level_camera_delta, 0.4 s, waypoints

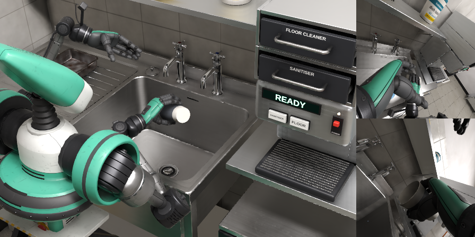R -67 1114 1562, 82 48 30, 25 -79 56, 55, tips 16 12 124, 21 83 125, 4 80 126, -12 80 121, -28 80 109. L -217 886 1579, 62 40 -68, -65 -21 -73, 96, tips 15 12 123, 21 -106 124, 4 -106 125, -13 -107 122, -28 -104 102. Camera 1181, -3 59 81, 100 5 0

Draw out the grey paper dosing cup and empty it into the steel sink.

R500500500555499544485t500507499i500498500m500497499r500498499l500500500 L500500500
